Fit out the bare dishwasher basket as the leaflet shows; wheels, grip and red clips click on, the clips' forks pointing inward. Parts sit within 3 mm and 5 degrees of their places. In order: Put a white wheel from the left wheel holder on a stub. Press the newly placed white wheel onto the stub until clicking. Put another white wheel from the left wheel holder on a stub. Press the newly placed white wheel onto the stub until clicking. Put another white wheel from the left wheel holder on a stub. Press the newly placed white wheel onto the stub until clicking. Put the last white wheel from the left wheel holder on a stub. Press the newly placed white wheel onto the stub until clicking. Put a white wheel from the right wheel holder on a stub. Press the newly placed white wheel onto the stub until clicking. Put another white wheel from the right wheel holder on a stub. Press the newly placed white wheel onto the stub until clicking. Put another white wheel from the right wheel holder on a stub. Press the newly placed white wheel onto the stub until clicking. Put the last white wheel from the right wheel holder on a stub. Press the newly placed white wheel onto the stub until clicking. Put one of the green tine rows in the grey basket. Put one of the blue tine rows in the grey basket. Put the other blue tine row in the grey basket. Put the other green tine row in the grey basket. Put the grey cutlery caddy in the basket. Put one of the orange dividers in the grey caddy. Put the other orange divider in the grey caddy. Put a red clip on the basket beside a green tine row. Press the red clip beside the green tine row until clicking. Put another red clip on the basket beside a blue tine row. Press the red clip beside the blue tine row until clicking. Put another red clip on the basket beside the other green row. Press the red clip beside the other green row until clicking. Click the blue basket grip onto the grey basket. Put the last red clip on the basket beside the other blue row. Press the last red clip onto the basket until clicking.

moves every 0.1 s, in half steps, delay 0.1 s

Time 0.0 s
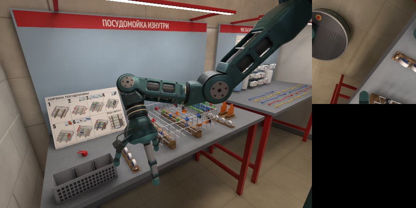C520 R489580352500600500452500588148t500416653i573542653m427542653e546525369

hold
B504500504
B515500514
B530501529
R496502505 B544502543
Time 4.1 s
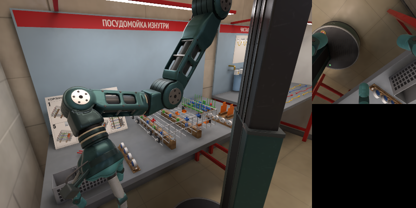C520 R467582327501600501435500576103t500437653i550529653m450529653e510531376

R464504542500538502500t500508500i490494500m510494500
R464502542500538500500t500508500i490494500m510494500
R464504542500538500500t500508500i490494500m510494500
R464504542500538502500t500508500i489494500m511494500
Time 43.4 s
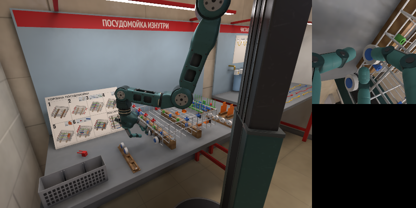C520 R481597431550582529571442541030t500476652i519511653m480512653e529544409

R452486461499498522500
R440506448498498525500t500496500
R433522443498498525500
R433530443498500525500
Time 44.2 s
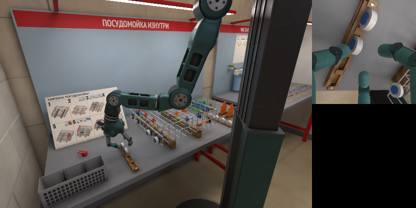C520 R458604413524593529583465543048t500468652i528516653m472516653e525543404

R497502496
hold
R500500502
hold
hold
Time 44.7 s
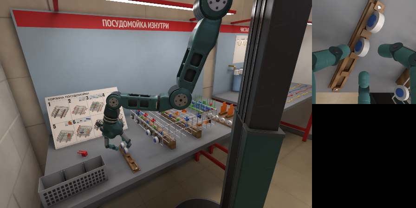C520 R458604412523593528583466544048t500468652i528516653m472516653e525543404

R500528500
R500552500
R500554500500502500500
R500540500t500502501i497498500m503498500
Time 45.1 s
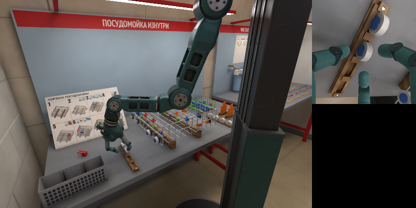C520 R458611412523593528583466543048t500468652i528516653m472516653e524543404

R500524500t500508501i495497500m505497500
R500510500t500510500
Rt500506500i495497500m505497500
Rt500504500i495497500m505497500
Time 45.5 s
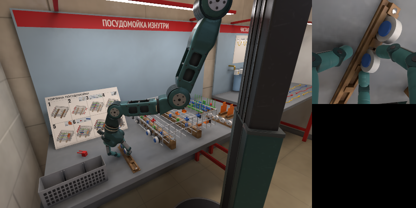C520 R458615412523593528584466543038t500476653i524514653m474515653e524543404

Rt500502500i499500500m505497500
Rt500502499i497498498m504498498
Rt500506497i491495496m509495496
Rt500510495i485491493m515492493
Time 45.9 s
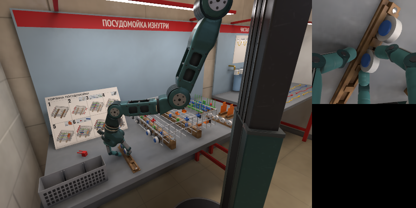C520 R458615412523593528584466543033t500479652i523513653m476514652e524543404

Rt500511495i482490492m518490492
hold
R500496500i483490492
R500490500t500501500
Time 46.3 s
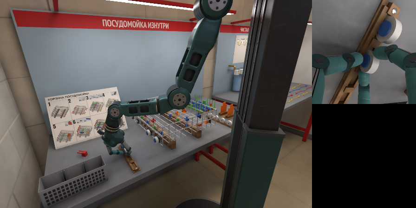C520 R458614412523593528584466543025t500490647i521512652m477513652e524543404

R500480500
R500472500
R500468500
R500470500
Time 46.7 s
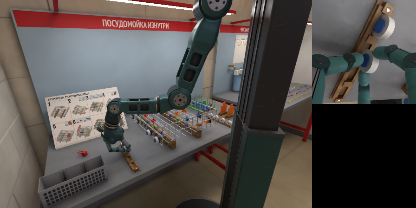C520 R458609412523593528584466543025t500490647i521512652m477513652e525543404

R500482500
R500494500
hold
hold
R504486530498500498500
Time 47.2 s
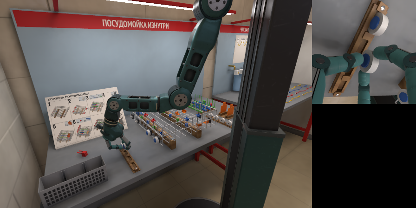C520 R458607412523593528584466543025t500490647i521512652m477513652e525543404

R507472562495500497500
R508470586495500497500
R508476596495500497500
R507484600493500497500
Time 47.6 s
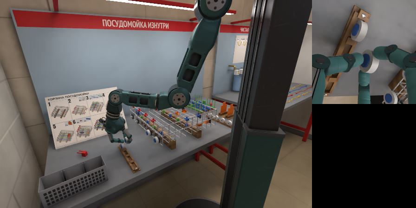C520 R459602425525593526583466544025t500490647i521512652m477513652e524543409

R505492600493500495500
R503498601495500495500
R503502603495500497500
R503504603495498497500
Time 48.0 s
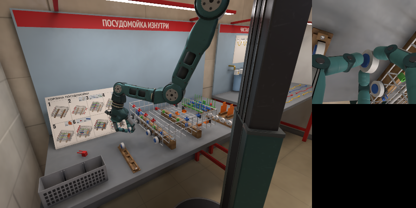C520 R460601447528594521582466545025t500490647i521512652m477513652e519540419

R505506600493498497500
R505506586
R502504566498500500500
R501502536
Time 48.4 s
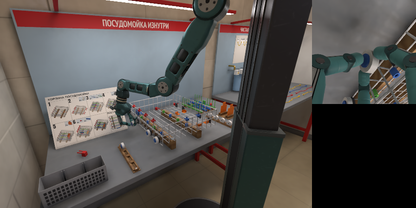C520 R461602466529594518581466547025t500490647i521512652m477513652e513534429

R500500512500500500500
hold
R500498498
hold
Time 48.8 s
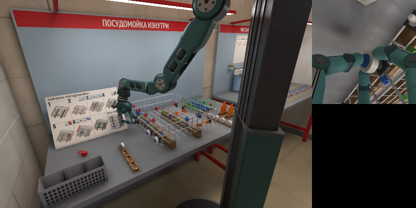C520 R461602469529594517581466548025t500490647i521512652m477513652e513533431

hold
R502500502
R505500503
R507500503
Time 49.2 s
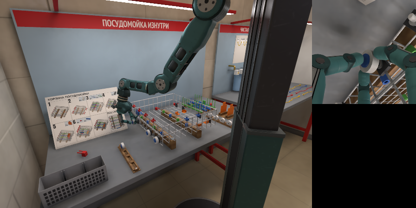C520 R461602469529594517581466548025t500490647i521512652m477513652e513534431

R507500503
R507500503
R507500503
R507500503
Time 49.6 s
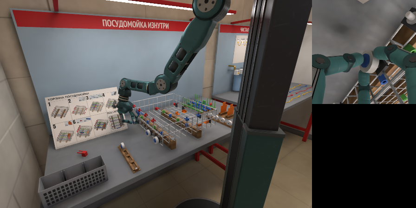C520 R463602470529594517581466548025t500490647i521512652m477513652e514534431

R507500503
R505500503500502500500
hold
hold
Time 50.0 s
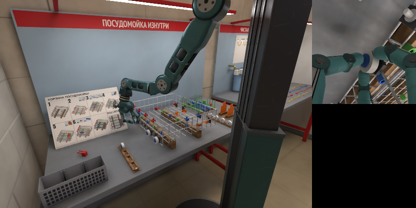C520 R464602471529594517582466547025t500490647i521512652m477513652e515534431

hold
R500502500508500485500t500499500i484491492m516491493
R500504500516500471500i485491493
R498506498519500467500t500494502i489494495m511494496
